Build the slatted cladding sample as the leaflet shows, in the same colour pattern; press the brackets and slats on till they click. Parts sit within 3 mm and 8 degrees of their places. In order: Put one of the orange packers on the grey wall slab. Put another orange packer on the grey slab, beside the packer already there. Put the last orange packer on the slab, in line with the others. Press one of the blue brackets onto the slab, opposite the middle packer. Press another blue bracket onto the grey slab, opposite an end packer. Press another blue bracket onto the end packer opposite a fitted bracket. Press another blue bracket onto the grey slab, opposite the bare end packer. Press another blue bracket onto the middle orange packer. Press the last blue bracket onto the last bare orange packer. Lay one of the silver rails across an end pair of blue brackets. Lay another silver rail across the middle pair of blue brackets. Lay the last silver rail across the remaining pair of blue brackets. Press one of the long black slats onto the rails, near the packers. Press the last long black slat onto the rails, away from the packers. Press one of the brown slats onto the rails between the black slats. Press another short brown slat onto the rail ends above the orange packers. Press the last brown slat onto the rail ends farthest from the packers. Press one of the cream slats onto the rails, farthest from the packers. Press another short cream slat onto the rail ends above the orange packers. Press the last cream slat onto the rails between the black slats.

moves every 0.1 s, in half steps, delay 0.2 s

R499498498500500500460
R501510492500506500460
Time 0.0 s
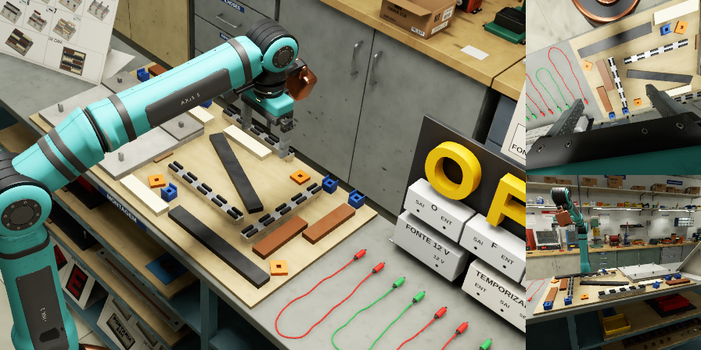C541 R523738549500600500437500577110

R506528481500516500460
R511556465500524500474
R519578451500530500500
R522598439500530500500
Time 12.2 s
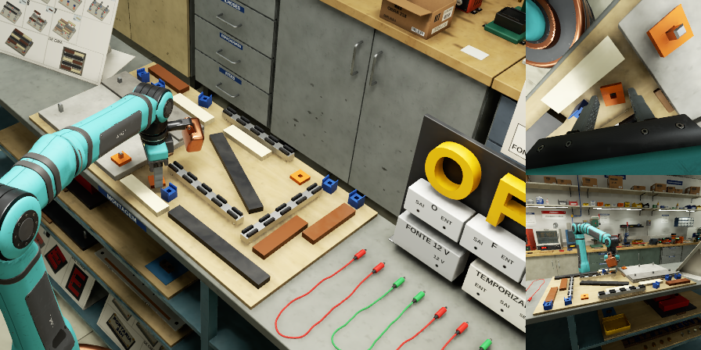C541 R459807591500600500471500596052

hold
R499498498500500500460
R499498498500500500460
R499498498500500500460
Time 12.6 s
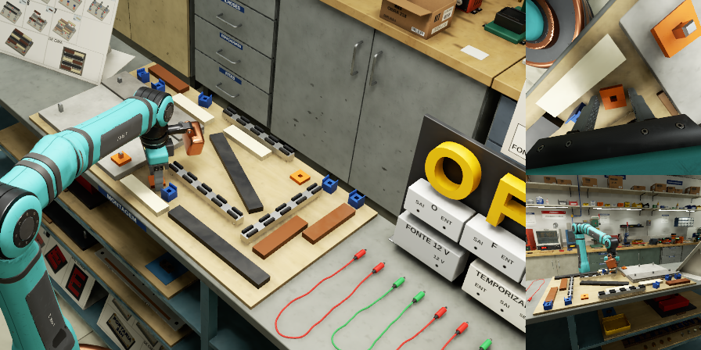C541 R459808591500600500471500596048

R499498498500500500490
R499496498500500500490
R496478501500496500490
R491458504500494500500
R476436518500488500500
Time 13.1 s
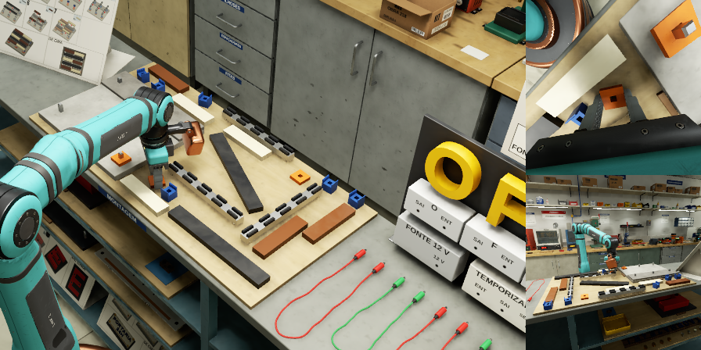C541 R459808591500600500470500596037

R459428532500484500500
R436432552500480500500
R420444566500478500500
R405460577501478502500
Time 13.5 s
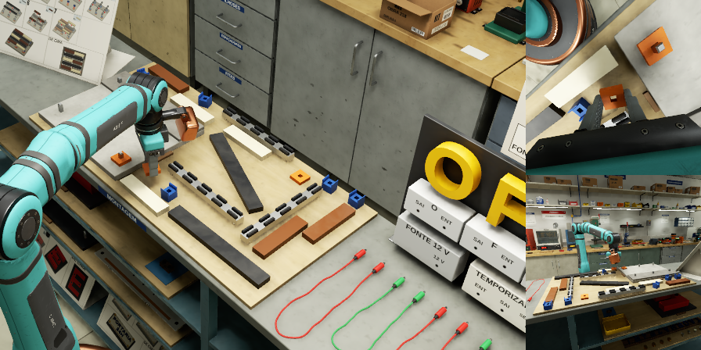C541 R453797596501600500463500593037

R400474583501478502500
R395488584500478503500
R395494584500478503500
R397498583501478502500
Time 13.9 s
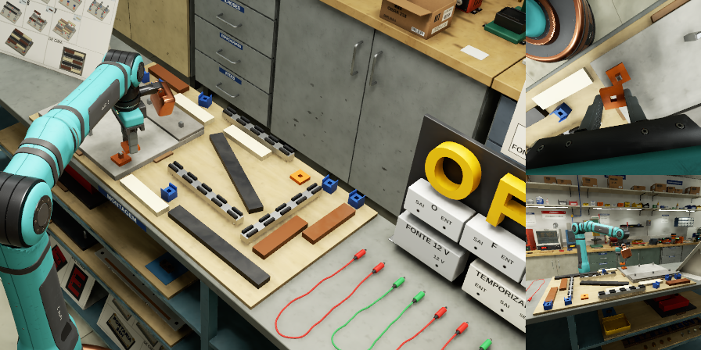C541 R437792610501600500451501587037

R400500583501478502500
R405502577501480502500
R416504569501480502500
R433504554501480502500
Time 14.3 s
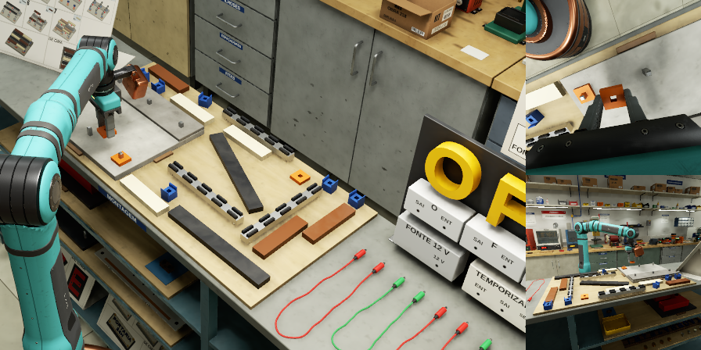C541 R420792624501600500440501580037

R450506539501480502500
R469504522501484502500
hold
hold
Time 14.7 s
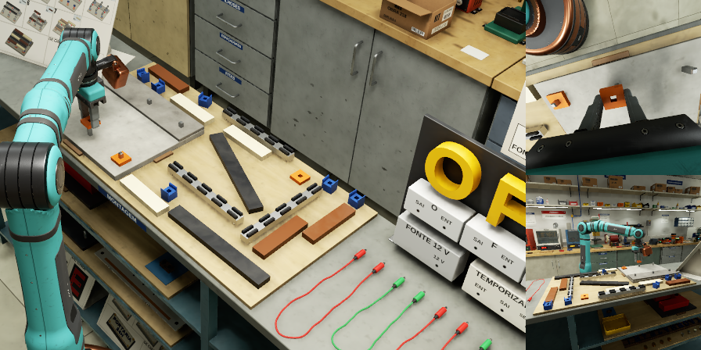C541 R411793632500600500432500573037

hold
R500506497
R500514497
R500520497
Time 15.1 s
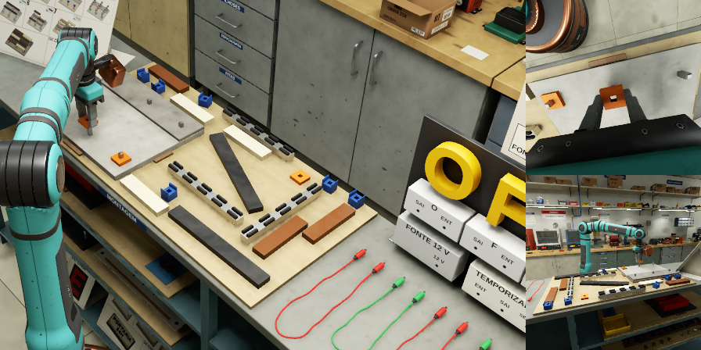C541 R410794632500600500430500572037

R500522497
R500524497
R500526497
R500526497
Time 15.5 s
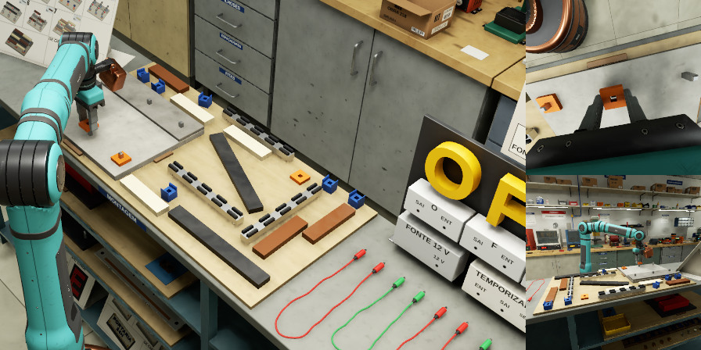C541 R410798632500600500430500572037

R499524498
R499522498
R499518498
R500512497
